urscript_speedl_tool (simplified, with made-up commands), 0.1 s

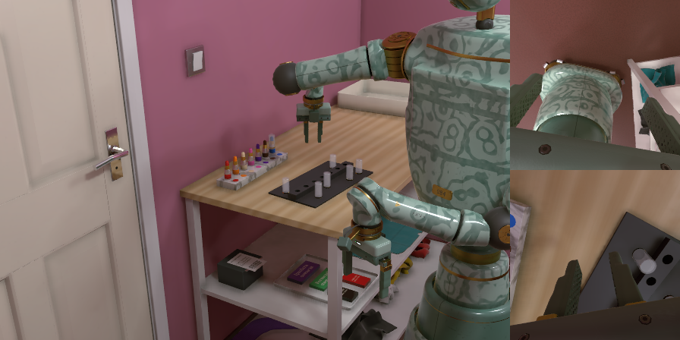R 168 700 1972, -1 100 9, 100 1 -1, 31. L 222 784 1222, 0 100 0, -55 0 84, 110. Base. Camera 801, -2 38 93, 100 4 0

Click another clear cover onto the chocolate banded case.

right: speedl(in_tool([-0.088, 0.161, 0.064, 0.00, 0.00, 0.00]), a=5)
right: rq_move(182)
left: speedl(in_tool([0.000, 0.000, 0.000, 0.00, 0.00, 0.00]), a=5)
left: rq_move(0)
set_base([0.000, 0.000, 0.00])
